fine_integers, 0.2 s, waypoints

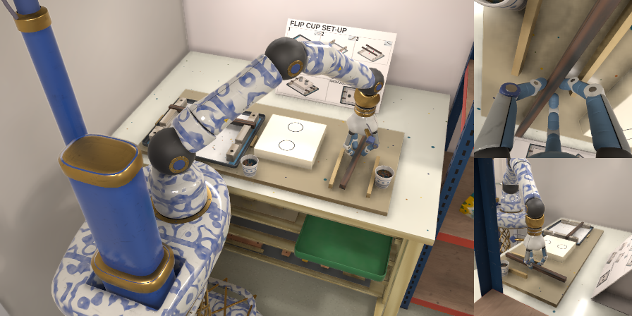R 493 -387 48, 0 0 -100, 11 99 0, 22, tips 0 -20 146, 15 10 145, -15 10 145. Base. Camera -614 -458 995, 68 29 -67, 36 -93 -4
49251,-38741,4796,-1715,-31367,-39,2168,0,-1984,14649,1511,1008,14543,-1538,1030,14494,0,0,0

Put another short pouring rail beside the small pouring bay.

48839,-35614,7392,-3124,-31262,-40,685,0,-1403,14445,1212,710,14380,-1307,724,14372,-6,-12,0
